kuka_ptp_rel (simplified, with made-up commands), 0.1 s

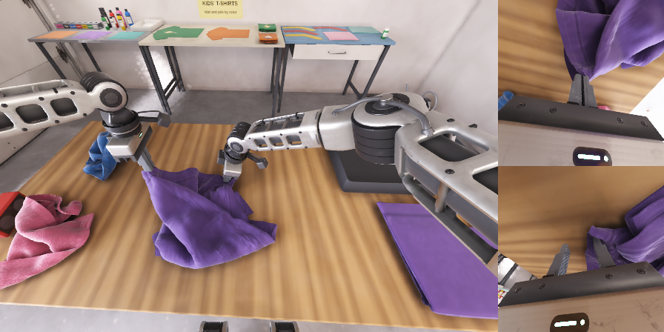R joints 82 0 -116 62 87 -42 -22, 531 75 29, 25 28 -93, -97 3 -25, 45. L joints 86 55 -95 98 87 -83 -45, 458 275 141, 0 0 -100, -100 -3 0, 2. Torso joints 447. Base. Head 0 48. Camera 119 0 519, 67 0 -74, 0 -100 0

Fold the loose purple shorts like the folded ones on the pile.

R: PTP_REL {A1 1.01, A2 0.11, A3 0.01, A4 0.56, A5 1.26, A6 -1.08, A7 -0.86}
L: GRIP(1.4)
